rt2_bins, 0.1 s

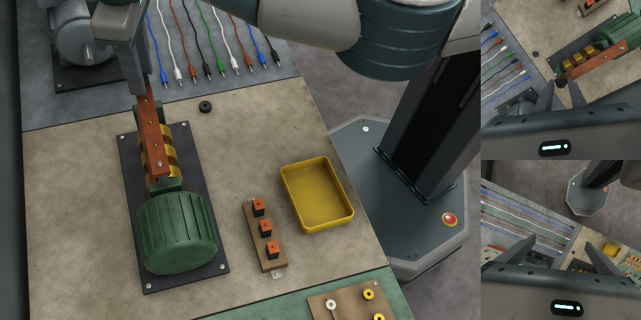R 323 -301 399, 0 0 -100, 0 100 0, 128. L 669 -135 193, 0 0 -100, 63 78 0, 35. Camera 809 380 763, -29 -45 -85, -85 52 2

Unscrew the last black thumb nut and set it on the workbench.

0 128 128 128 128 128 128 0 128 128 128 128 128 128 255
